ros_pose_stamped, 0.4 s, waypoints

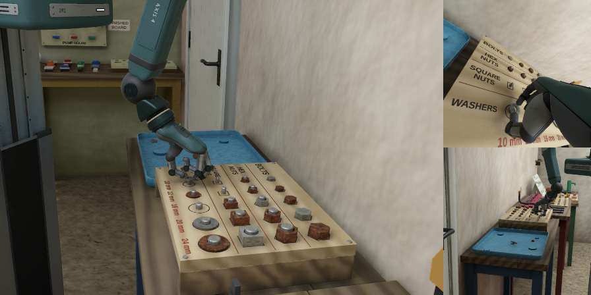R 431 29 85, 2 -3 -100, 100 8 2, 10, tips 17 29 107, 18 63 108, 6 44 67. Base. Camera 817 -826 486, -32 89 -32, 93 36 5
pose: {position: {x: 0.4307, y: 0.0286, z: 0.0854}, orientation: {x: 0.677, y: 0.735, z: -0.003, w: 0.019}}
gripper: {position: 0.0097}
thumb: {thumb_x: 0.0172, thumb_y: 0.0287, thumb_z: 0.1070}
index: {index_x: 0.0176, index_y: 0.0631, index_z: 0.1082}
middle: {middle_x: 0.0061, middle_y: 0.0438, middle_z: 0.0671}
base: {forward: 0.0000, left: 0.0000, turn_left: 0.000}

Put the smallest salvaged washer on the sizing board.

pose: {position: {x: 0.4311, y: 0.0285, z: 0.0722}, orientation: {x: 0.673, y: 0.739, z: -0.005, w: 0.023}}
gripper: {position: 0.0074}
thumb: {thumb_x: 0.0172, thumb_y: 0.0297, thumb_z: 0.1061}
index: {index_x: 0.0179, index_y: 0.0600, index_z: 0.1070}
base: {forward: 0.0002, left: 0.0000, turn_left: 0.000}
